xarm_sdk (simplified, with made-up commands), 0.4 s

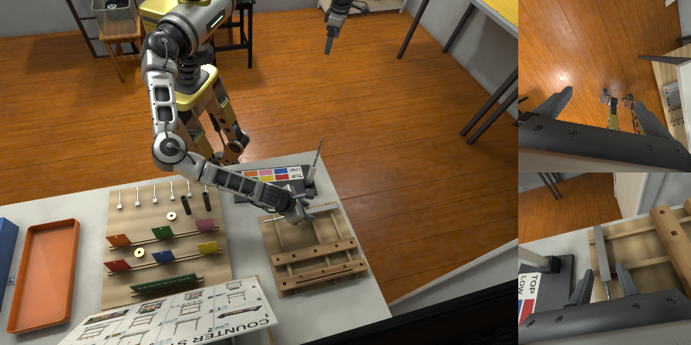R 588 -321 35, 52 41 -75, 62 -79 0, 40. L 444 278 253, 0 0 -100, 0 -100 0, 110. Base. Camera 599 -798 898, -21 53 -83, 91 41 3
right.set_servo_cartesian([587.8, -321.3, 35.5, -179.9, -41.5, 37.9])
right.set_gripper_position(312)
left.set_servo_cartesian([444.2, 278.3, 252.7, 180.0, 0.0, 0.0])
left.set_gripper_position(850)
base.move(0.0, 0.0, 0.0)

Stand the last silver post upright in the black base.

right.set_servo_cartesian([588.6, -321.7, 35.4, -180.0, -41.6, 37.9])
right.set_gripper_position(3)
left.set_servo_cartesian([444.1, 278.3, 252.8, 180.0, 0.0, 0.0])
base.move(-0.2, 0.0, 0.0)
